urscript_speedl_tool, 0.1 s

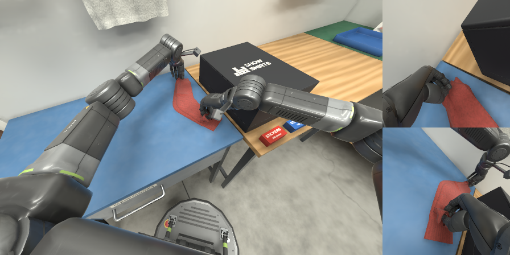R 57 419 350, -5 100 5, -68 -7 73, 0, tips 16 47 121, 20 61 126, 4 59 125, -13 55 122, -28 57 109. L -70 420 635, 0 100 -3, -1 -3 -100, 0, tips 15 -52 119, 23 -55 125, 3 -55 124, -12 -53 122, -28 -54 109. Base. Head 12 46. Camera 605, -3 82 58, 100 3 0

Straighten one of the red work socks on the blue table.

speedl(in_tool([0.000, 0.000, 0.000, 0.00, 0.00, 0.00]), a=5) # right
rq_move(178) # right
set_thumb([-0.006, -0.142, 0.025]) # right
set_index([0.002, 0.093, 0.014]) # right
set_middle([0.003, 0.059, 0.005]) # right
set_ring([0.000, 0.060, 0.000]) # right
set_little([0.001, 0.044, -0.003]) # right
speedl(in_tool([0.000, 0.000, 0.000, 0.00, 0.00, 0.00]), a=5) # left
rq_move(186) # left
set_thumb([-0.004, 0.138, 0.025]) # left
set_index([0.006, -0.090, 0.015]) # left
set_middle([-0.003, -0.069, 0.007]) # left
set_ring([0.004, -0.057, -0.004]) # left
set_little([-0.001, -0.062, 0.000]) # left
set_base([0.000, 0.000, 0.00])
set_head([0.00, 0.00])
